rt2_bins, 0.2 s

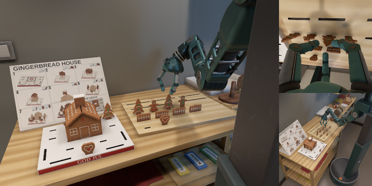R 557 100 122, -5 16 -98, -23 -96 -15, 38, tips 0 -27 153, 23 13 153, -23 13 153. Base. Camera -325 243 448, 93 0 -36, -1 -100 -2

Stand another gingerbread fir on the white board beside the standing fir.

0 128 128 116 128 128 128 208 128 132 128 125 126 128 131 126 128 128 128 128
